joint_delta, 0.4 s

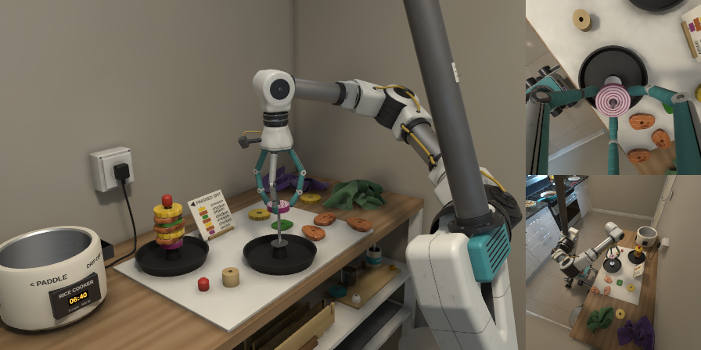R joints 140 34 -97 89 -64 101 -61, 566 -81 980, 0 0 -100, 46 -89 0, 53, tips 0 -33 199, 28 16 199, -29 17 199. Torso joints 133. Base. Camera -104 776 1411, 61 -73 -31, -77 -63 -4

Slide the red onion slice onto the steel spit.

R447523469569454424524485t500506499i491494498m509494498 B500500500
